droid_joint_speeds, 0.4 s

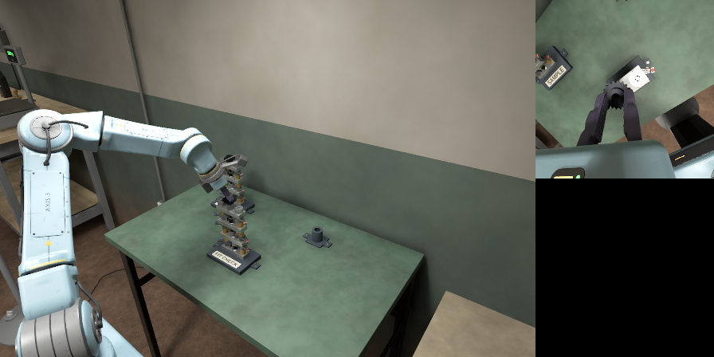R joints -64 45 -75 107 -117 -50 11, 585 89 233, 39 -18 -90, -45 -89 -1, 24. Torso joints 492. Base. Camera -26 -592 767, 67 58 -47, 63 -77 -5

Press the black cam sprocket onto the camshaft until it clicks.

[0.02, 0.02, 0.04, 0.03, 0.03, 0.05, -0.05, 1.00, 0.000, 0.000, 0.000, 0.000]
